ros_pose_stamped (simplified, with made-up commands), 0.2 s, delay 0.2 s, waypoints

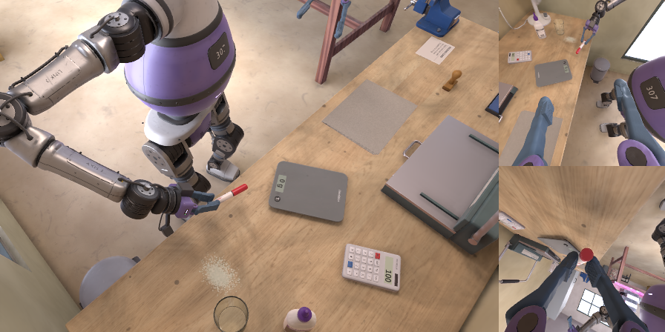R 381 -433 940, 48 60 -64, -86 47 -21, 14. L 457 51 1212, -11 -76 -64, -96 -9 27, 100. Camera 672 -780 1778, -25 49 -83, 89 46 1
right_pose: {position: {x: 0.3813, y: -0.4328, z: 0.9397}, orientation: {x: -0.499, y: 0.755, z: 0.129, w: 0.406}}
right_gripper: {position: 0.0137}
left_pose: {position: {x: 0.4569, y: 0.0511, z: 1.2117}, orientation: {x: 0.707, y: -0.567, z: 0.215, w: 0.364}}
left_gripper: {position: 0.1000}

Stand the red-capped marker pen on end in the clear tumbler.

right_pose: {position: {x: 0.3949, y: -0.4596, z: 0.9797}, orientation: {x: -0.557, y: 0.719, z: -0.009, w: 0.416}}
right_gripper: {position: 0.0000}
left_pose: {position: {x: 0.4571, y: 0.0510, z: 1.2117}, orientation: {x: 0.707, y: -0.567, z: 0.215, w: 0.364}}
